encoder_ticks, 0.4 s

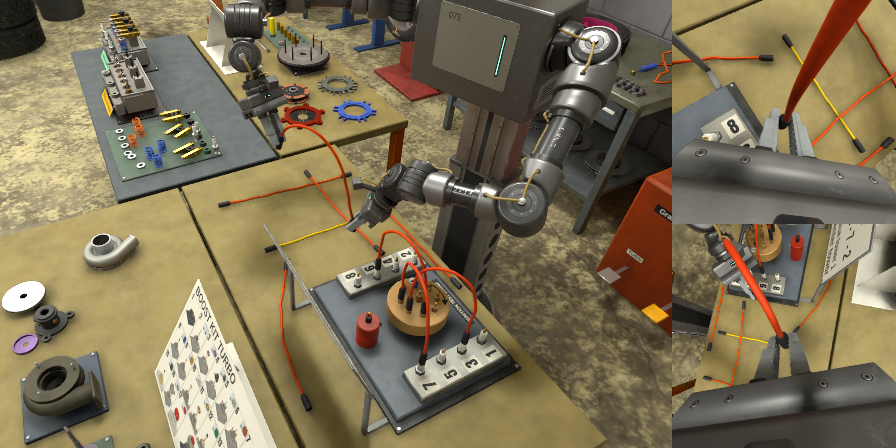R joints 91 49 -88 94 -69 21 44, 556 -255 1186, 2 51 -86, 99 8 8, 15. L joints 54 14 -85 97 -45 -40 81, 466 -69 960, 28 -50 -82, -88 -47 -1, 15. Torso joints 931. Base. Camera 1221 587 1876, -53 -51 -68, -70 71 2
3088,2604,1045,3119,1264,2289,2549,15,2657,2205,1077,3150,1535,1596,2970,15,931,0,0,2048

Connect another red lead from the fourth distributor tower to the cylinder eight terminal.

2993,2572,1076,3211,1366,2128,2746,0,2663,2289,1083,3354,1439,1477,3169,0,932,0,0,2048
